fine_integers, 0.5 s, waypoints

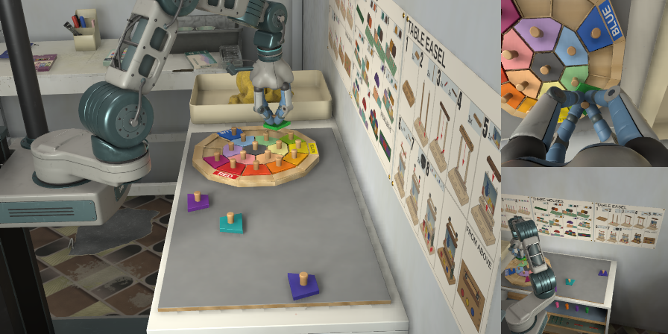R 524 234 89, 5 8 -100, 73 68 9, 7, tips 0 -12 157, 13 0 157, 0 15 157, -13 0 157. Base. Camera 490 -1137 655, -2 89 -46, 100 1 -3
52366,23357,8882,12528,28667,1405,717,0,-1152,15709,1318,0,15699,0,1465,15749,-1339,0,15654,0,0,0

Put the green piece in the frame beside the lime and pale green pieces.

52612,26298,5852,11172,29121,1613,3,0,239,14956,-722,0,14483,0,-691,14502,457,0,14522,52,2,-7
